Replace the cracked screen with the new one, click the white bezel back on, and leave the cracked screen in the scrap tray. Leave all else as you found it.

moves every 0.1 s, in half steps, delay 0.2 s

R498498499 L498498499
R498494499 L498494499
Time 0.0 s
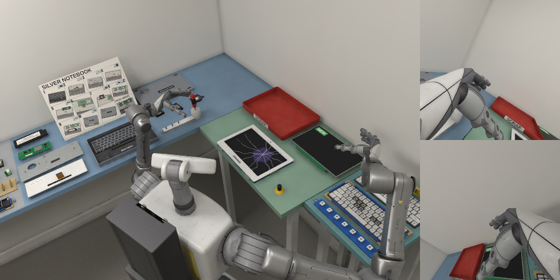C541 R593727498451522584587505549104t509490633i525612635m507613635r489613631e585781388 L438739598593535495484530406104t509510633i525388635m507387635r489387631e377814551

R498484499e501488503 L498484499e502486501
R499470497e499474502 L498472499e503472499
R498458496e499460502 L498458496e501460498
R497448498e502452501 L498448496e500452504
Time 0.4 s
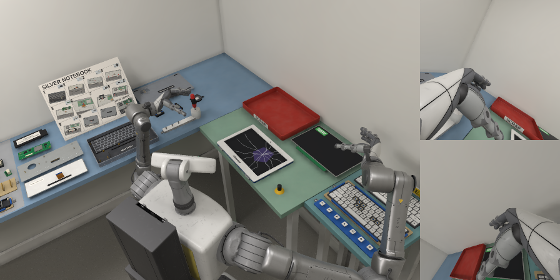C541 R593723499451522584587505549104t509490633i525612635m507613635r489613631e585778388 L438736598593535495484530406104t509510633i525388635m507387635r489387631e377811551

R498444499e504448505 L498444499e499448509
R498452499e502456504 L498452499e502454504
R498454499e501458503 L498454499e502456501
R499454497e499458502 L498454499e501458498
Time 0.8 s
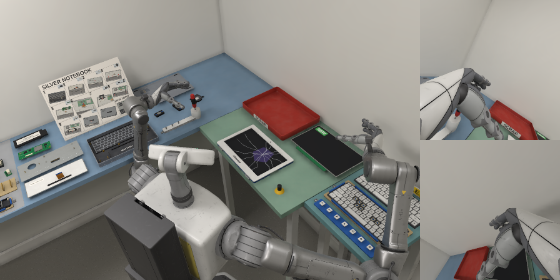C541 R593714498451522584587505549104t509490633i525612635m507613635r489613631e586770388 L438727598593535495484530406104t509510633i525388635m507387635r489387631e377803552

R499452497e501454503 L498452499e502454501
R498454499e499456502 L499456497e503458499
R498454499e501456503 L499454497e503456499
R498456499e499458502 L498456499e501458498
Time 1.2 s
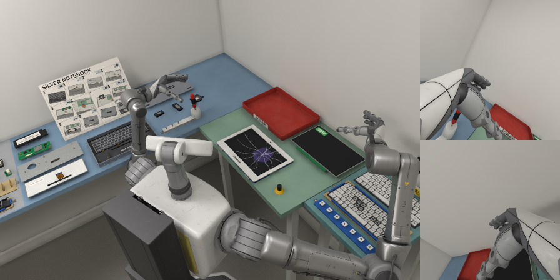C541 R593704498451522584587505549104t509490633i525612635m507613635r489613631e586758388 L438716598593535495484530406104t509510633i525388635m507387635r489387631e377792552

R499456497e499458502 L498456499e501458498
R498456499e499458502 L498456499e503458499
R497460498e497462501 L498462499e503462495
R497474498e496474500 L497474498e504474493
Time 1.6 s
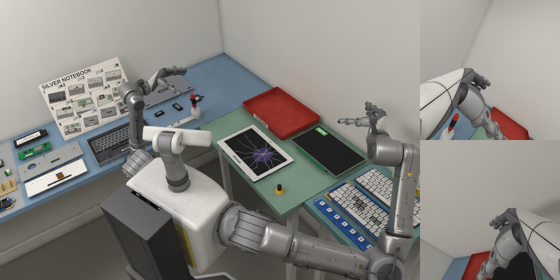C541 R593696498451522584587505549104t509490633i525612635m507613635r489613631e586751388 L438708598593535495484530406104t509510633i525388635m507387635r489387631e377785552

R499488497 L498488496e503488495
hold
hold
L498496499
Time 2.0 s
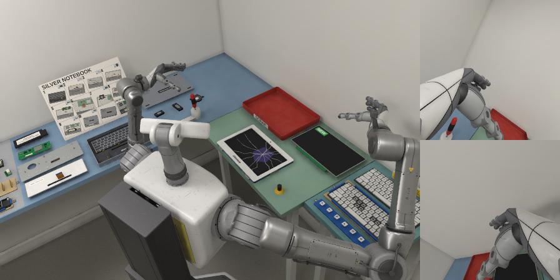C541 R593692498451522584587505549104t509490633i525612635m507613635r489613631e585746388 L438704598593535495484530406104t509510633i525388635m507387635r489387631e377779551

hold
Le494498499
Le458490489
L498498499e417478479
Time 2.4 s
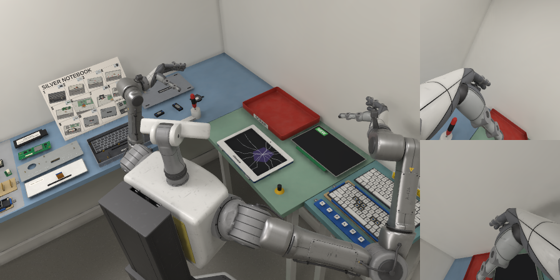C541 R593692498451522584587505549104t509490633i525612635m507613635r489613631e585746388 L438704598593535495484530406104t509510633i525388635m507387635r489387631e377779551

Le398468472
Le396458471
Le402452470
Le412448471
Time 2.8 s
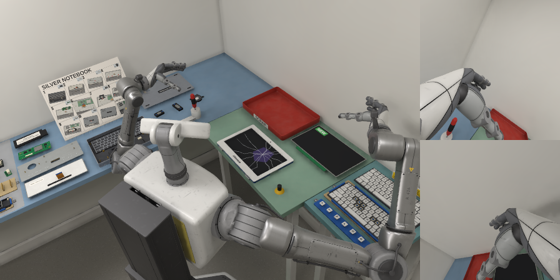C541 R593692498451522584587505549104t509490633i525612635m507613635r489613631e585746388 L438704598593536495484530406104t509510633i525388635m507387635r489387631e363775547

Le446464482
hold
hold
hold
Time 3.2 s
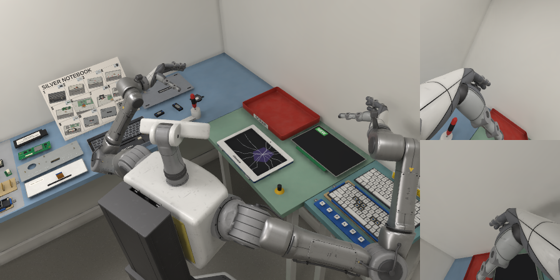C541 R593692498451522584587505549104t509490633i525612635m507613635r489613631e585746388 L438704598593536495484530406104t509510633i525388635m507387635r489387631e345766541

Ri499500500m500498500 L499498497
Ri497500500m499479498r499489501
Ri494500500m498453484r499455493
Ri493500499m500442458r500437468
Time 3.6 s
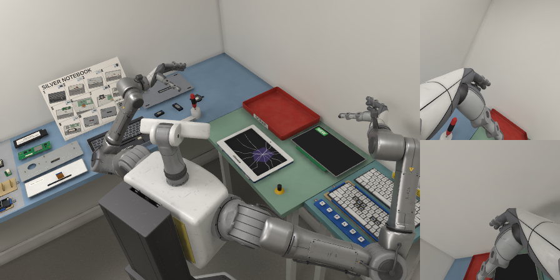C541 R593692499451522584587505549104t509490633i524612635m507611635r489613631e585746388 L438704598593535495484530406104t509510633i525388635m507387635r489387631e345766541

Rm501458454r501446443
Rm502482467r502475450
hold
Rm500499493r500500492
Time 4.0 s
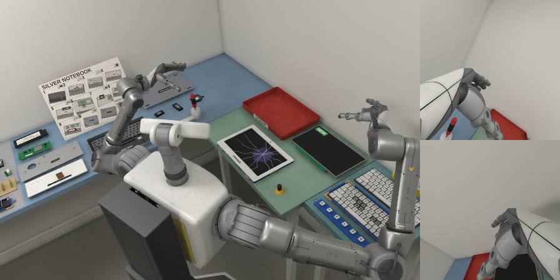C541 R593692499451522584587505549074t509490633i517612634m506548588r489543580e585746388 L438704598593535495484530406104t509510633i525388635m507387635r489387631e345766541

Rm500500495
hold
Rr500501499 Lr499511501
Lr499545493
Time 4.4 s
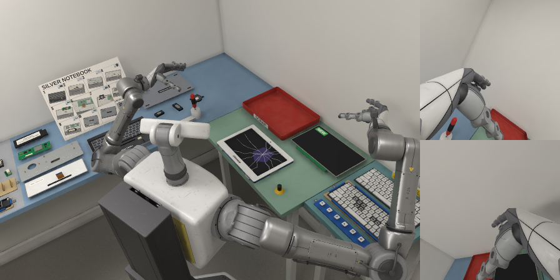C541 R593692499451522584587505549073t509490633i517612634m506547581r489543572e585746388 L438704598593535495484530406104t509510633i525388635m507387635r489387631e345766541

Li501500500r500563468
Lr501554444
Lr502525450
hold
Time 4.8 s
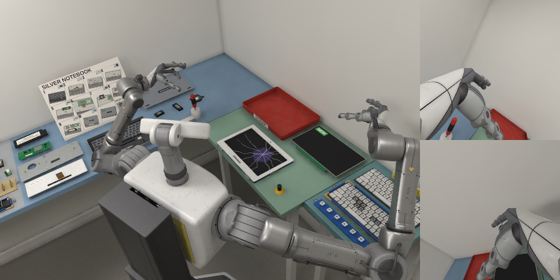C541 R593692499451522584587505549074t509490633i517612634m507547581r489544571e585746388 L438704598593535495484530406104t509510633i525388635m507387635r487444612e345766541

hold
Lr500500497
R496500500t500504501i499492502 L499500497t501496501i500503501m500502500
R489508507497500498500t501507501i499489502 L508506495501502503500t501493501i500506501m500506500
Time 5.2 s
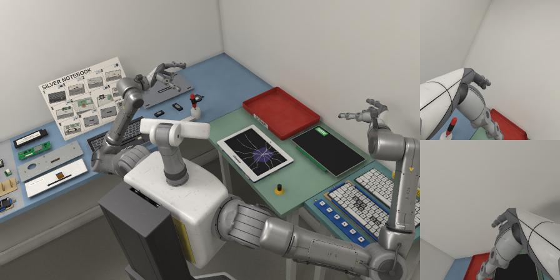C541 R593692499451522584587505549074t509490633i517612634m507547581r489544571e585746388 L438704598593535495484530406104t509510633i526388635m507387635r489457573e345766541

R480518518491500495500t502510500i500487501 L518516492503504507500t502490500i500509500m500509500
R465532535486500489500t502511500i500489500 L535528488506508510500t502490500i500510500m500510500
R454546550479500485500t501510500i500490496 L549538485508510514500t502490500i500509499m500510500
R446554556475500483500t502509497i500490493 L557546483509512517500t502490500i500510500m500511500
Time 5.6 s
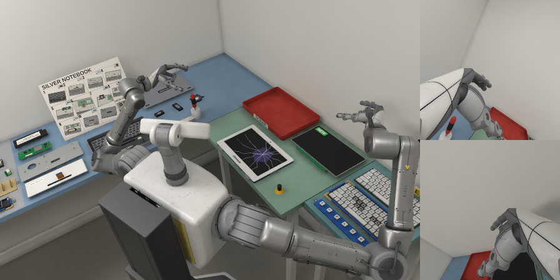C541 R590695501452527583587505549058t510499634i516599636m507547581r489544571e586745388 L441707597592538494481531407089t510501634i526396636m506395635r489457571e346766542

R444556560474500482500t502510493i500490490 L560548482508512518500t502490500i500510500m500511500
R441556560474500482500t502510490i500491491e515474560 L561550480508512518500t502489500i500511500m500511500
R441558560472500484500t503510491i501491495e514478571 L561548480509514517500t502490500i500511500m500511500
R441560560472500484500t502510494i501490498e511480579 L561550480509514517500t502490500i500511500m500511500
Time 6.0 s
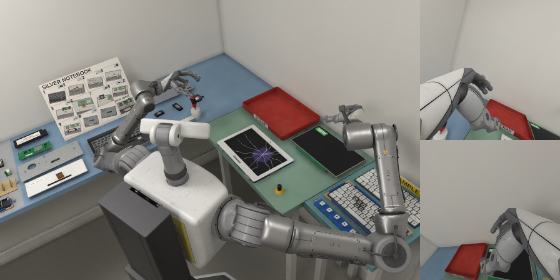C541 R579707513456546577588503548037t513512629i516585627m507547581r489544571e588739394 L453717594586549489470532410064t512489634i526409636m506408635r489457571e348765544

R441558560474502482500t502509498i501496500e508480584 L561548480508512518500t501491500i500510500m500511500
R440558562474502482500i500496500e503482597 L562548481509512520500t500498500i500505500m500505500
R440556562474500482500t501504500i500498500 L562548481510512518500t500498500i500503500m500504500
R442558563474500482500t498493503i500499500 L561550480509512517500t500502500m500501500
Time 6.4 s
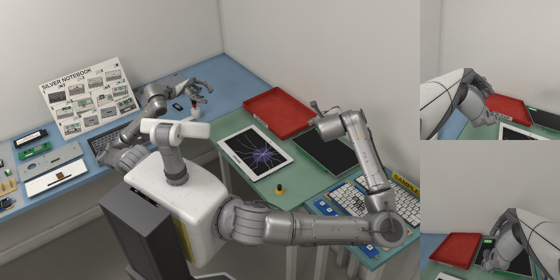C541 R566722528465567565588501547021t515525622i517576624m507547580r489544571e591734414 L467729590576563484456533417038t514477634i526423636m506423635r489457571e354763550

R442558563474500482500t500507498i502487496m500500498r500500498 L562548478508514518500t501490499i499506499m500505499r500499499
R440560562474500482500t500502499i500499500m500500499r500499500 L562548478508514518500t500499500i500501500m500501500r500499500
R441560560472500484500t501511497i501494499r500500499 L563548480509512517500t500497500i500501500m500502500
R441558560472500484500t500500501i499506502m500500501r500500501e460496611 L563548480509512517500t500502500i500498500m500498500r500500501
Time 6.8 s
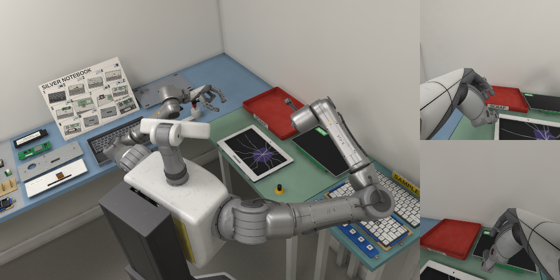C541 R556734539473580553588499547016t516526623i518569622m507547579r489544570e589732430 L478739586567572481445531423031t515473634i525426635m506426635r489456571e359763554

R442558563475500483500t500499501 L563548480508512518500t500501500i500499500
R440560562475500483500 L562548478508512518500
R440562562474500482500e448464599 L562550478509512517500
R440560562474500482500e446446596 L563550480510514518500
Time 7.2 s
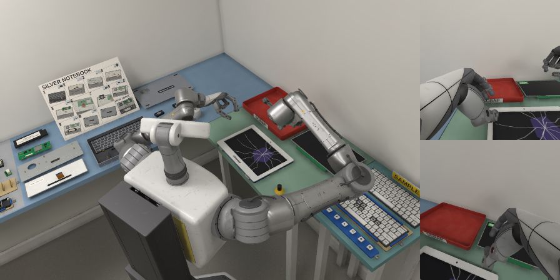C541 R543749553484593534588497548016t516528623i518573624m507547580r489544571e579729458 L493752582554582480433527430033t515474634i525425635m506424635r489456572e373763561

R444560560477500484500e436454592 L562550478509512517500
R454562550480500486500e439478575 L553552481508510514500
R465564535486500489500e446486559 L541556485506508510500
R482564519492500493500e466504533 L525560489505506508500
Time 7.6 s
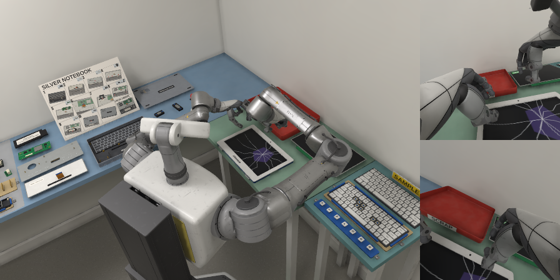C541 R532763565496598517587495548016t516528623i518574624m507547580r489544571e566721476 L505763579542589481425522438034t515474634i525425635m506424635r489456572e385765565

R491558507 L511560493
R498546499500500500500 L503554495
R499530497 L500542496
R499514497 L499530497
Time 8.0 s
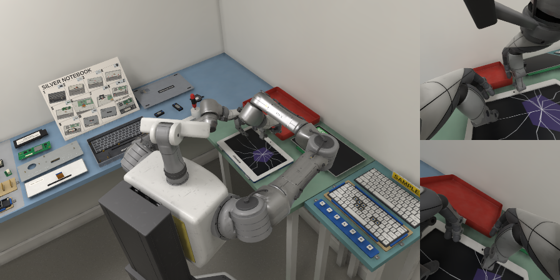C541 R529774568499599513587494549016t516528623i518574624m507547580r489544571e562722480 L508775578538591481422520441034t514474634i525425635m506424635r489456572e388768563

L501518498
L501510498
L499506497
hold
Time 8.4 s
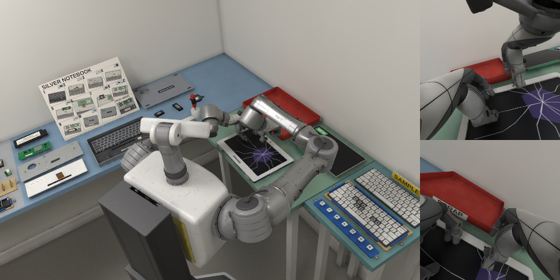C541 R529777568499599513587494548016t516528623i518574624m507547580r489544571e561724480 L508780578539590482422521440033t515474634i525425635m506424635r489456572e387772560

L501506498t500501501
hold
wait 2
Lt500502501
R502498497
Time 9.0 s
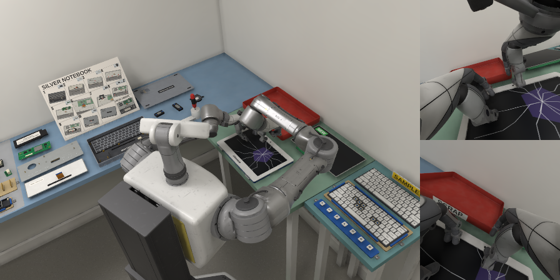C541 R529777568499599513587494548016t516528623i518574624m507547580r489544571e561724480 L508780578538591481422520440032t515473634i525425635m506424635r489456572e387772560

hold
Lt499503501
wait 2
R501506498
R502514497 Lt499504500
R500522496
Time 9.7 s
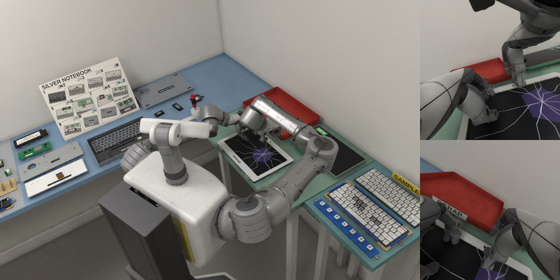C541 R529777568499599513587494548016t516528623i518574624m507547580r489544571e562724480 L508780578538591481422520440032t515473634i525425635m506424635r489456572e387772560

R500526496
R502526497
R502522497499500502500
R501516498 Lt499504501
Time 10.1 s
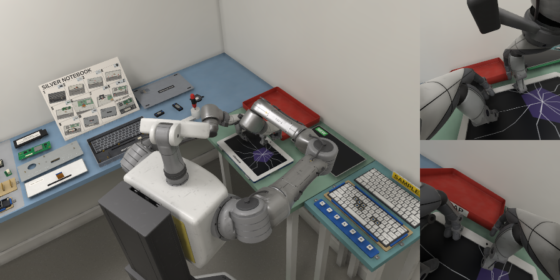C541 R529782568499599513587494548016t516528623i518574624m507547580r489544571e562727480 L508780578538591481422520440033t515474634i525425635m506424635r489456572e387772560

R499510497
hold
hold
Rt500501500i500498500 Lt499505501
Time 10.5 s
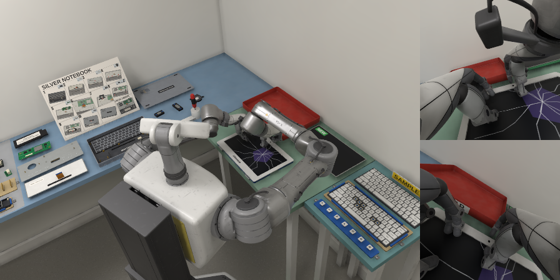C541 R529784567498599513587495548015t516529622i518574624m507547580r489544571e561728480 L508780578538591481422521440033t515474634i525425635m506424635r489456572e387772560

Rt501505500i501495500
hold
Ri501495500
Rt501504501i500499500
Lt499506501
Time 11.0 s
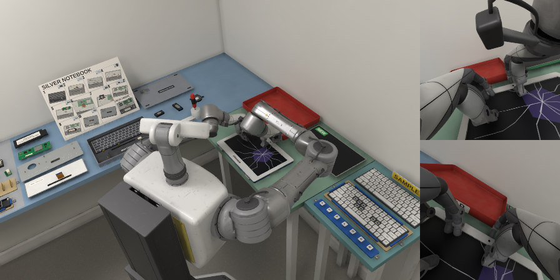C541 R529785567498599513587495548010t517532622i518570624m507547580r489544571e561728480 L508780578538591481422521440033t515474634i525425635m506424635r489456572e387772560

Rt501504501
Rt501504500
Rt500502500
Rt500504499i500494498m500500499r500500499
Rm500500498r500500498
Rt500504499i501494498m500500497r500500497
R501498498t500505498 Lt499506501
R501486498m500500498r500500498
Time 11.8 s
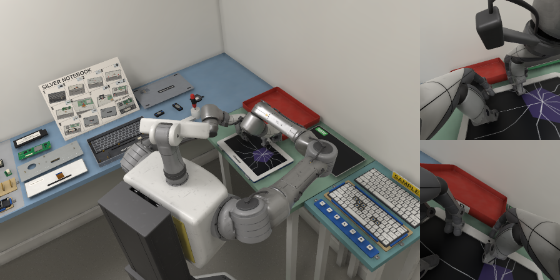C541 R529785567498599513587495548005t517536622i518568624m507547578r489544570e561728480 L508780578538591481422521440033t515474634i525425635m506424635r489456572e387772560

R501476498t500505499
R501474498
Rt500506498
Rt500506498m500500499r500501499 Lt499507500
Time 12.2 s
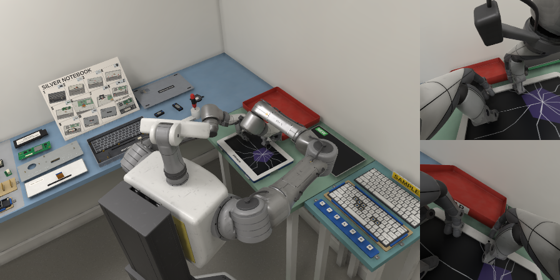C541 R529782568498599513587495548005t517536622i519567623m507547576r489544567e562726480 L508780578538591481422520440033t515474634i525425635m506424635r489456572e387772560

Rt500506498m500501498r500501498
Rt500506498m500501498 L499506497t499507501
R501498498t500506498i500495499m500500498r500500498 L499496497
R501494498t500505498m500500498 L498484499
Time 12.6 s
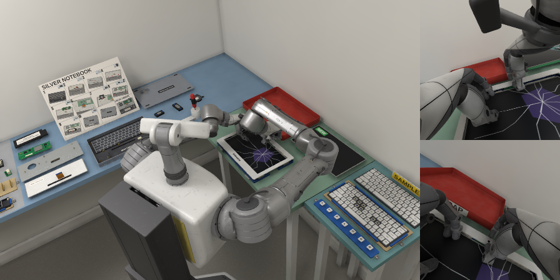C541 R529781567498599513587495548005t517537623i519568623m507547575r489545566e562726480 L508780578538590481422521440033t515474634i525425635m506424635r489456572e387772560

R502492497t500505498m500500497r500501498 L495458504t499506501
R502488497t500506498r500501498 L493434508502502501500t500499500
R503486495t500505498 L492426502505510503500t501495499
R505484496502502501500t500505498i501496498 L491430495507516504500
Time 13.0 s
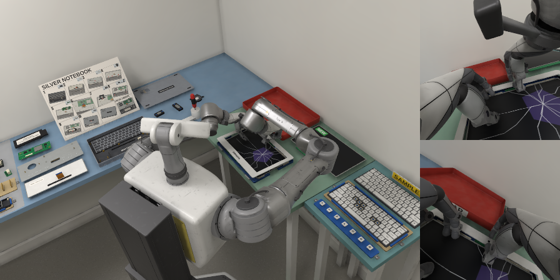C541 R530780568498599513587495548005t517537623i518567624m507548572r489545564e562725480 L507775579538590481422521440040t513480635i525425635m506424635r489456572e387768563

R513476494502504501500t500505498 L492446482510524506500t501496499
R523464488501504498500t500505498e513488489 L496460472512528507500
R541448478501508498500t500505498e524478479 L501474463512524507500t500499500
R557436467501512498500t500505498e531468472 L506482459509518505500
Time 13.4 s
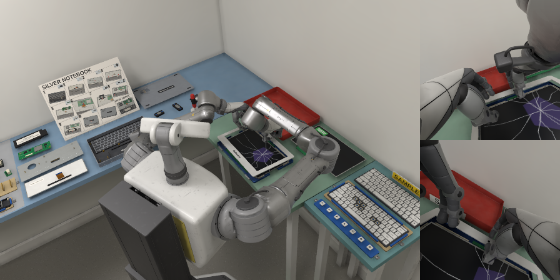C541 R532776567499599514588495547005t517537623i518568624m507548571r489546563e564723478 L506763577533593482415521452034t514475634i525425635m506424635r489456572e387757569

R572434454501516498500t500505498e541464459 L510490455505512503500
R578440444499516497500t500506498 L514496453503508502500
R583448438499518497500t500506498e543450447 L514502453502506501500e516506500
R585454434499520497500t500506498e542448441 L514500453502506501500e525510496
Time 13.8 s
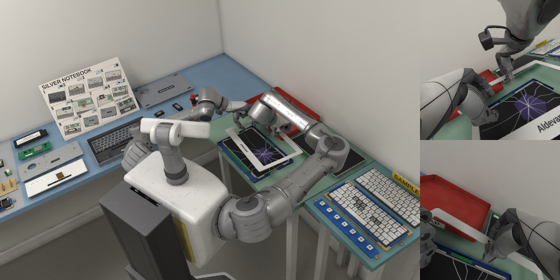C541 R544764560501599515592493539005t517537622i518568624m507548571r489546563e572715470 L507760569528595484409520464034t514474634i525425635m506424635r489456572e390755571

R585460432499522497500t500507497 L514500453502506501500
R584462429499520497500t500507497i500495499 L514500453502506501500
R585466427499520497500t500504499i501495499 L515500455502504501500
R583468424499522497500t499497502i499501501m500500509r500498509 L516502454502504501500
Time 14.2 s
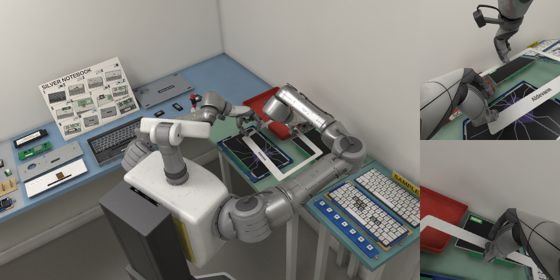C541 R561755547505599514596491526000t518542621i519564622m507548571r489546563e581707457 L510760560526595484407520468033t515474634i525425635m506424635r489456572e395757570

R579474419499522497500t500500502i500499501e528464426 L514502453503506502500
R573480416499522497500t500501502i500498502m500500508e524462424 L514500453
R559486424499520497500t500504501e518478439 L511498462502504501500
R531492456t501504500i501495500 L506498478
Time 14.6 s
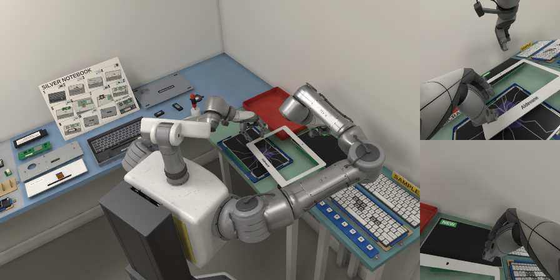C541 R579750531509599514599489511000t518542622i519563623m507547579r489543571e587700441 L513761551525596485406520472033t515474634i525425635m506424635r489456572e401759570

Ri500494500 L500500493
Rt500503499i500496499r500500499 L497500501
Rt501507497i501494496m500500497r500500497
Rt501504499i501496498
